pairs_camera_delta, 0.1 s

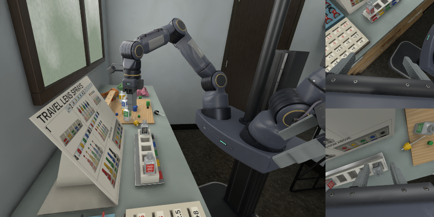R -131 -14 700, -6 93 37, 10 -36 93, 46. L 244 73 325, -51 59 63, 62 -26 74, 110. Base. Camera 410, 6 -93 -37

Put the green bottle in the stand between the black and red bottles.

R: position x=-23 y=-32 z=+54 rotation rx=-0.2 ry=+3.7 rz=+1.4 | L: position x=+0 y=+0 z=+0 rotation rx=-0.1 ry=+0.0 rz=+0.0 | base forward=+0 left=+0 turn_left=+0.0
